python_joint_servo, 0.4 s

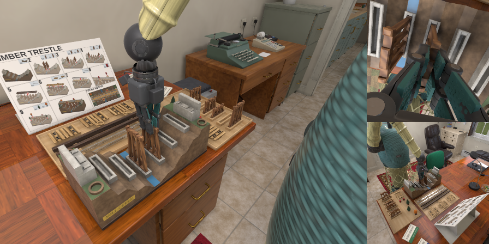R joints 145 -12 35 115 -22 -33 45, 559 110 161, 0 -1 -100, 17 -98 1, 9. Torso joints 587. Base. Camera 111 330 525, 64 -50 -58, -59 -81 4
arm.servo_j([2.539, -0.209, 0.616, 2.008, -0.387, -0.571, 0.780])
arm.gripper.move(0.009)
torso.move(0.587)
base.move(0.000, 0.000, 0.000)

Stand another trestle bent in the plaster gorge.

arm.servo_j([2.538, -0.208, 0.615, 2.007, -0.387, -0.571, 0.779])
arm.gripper.move(0.024)
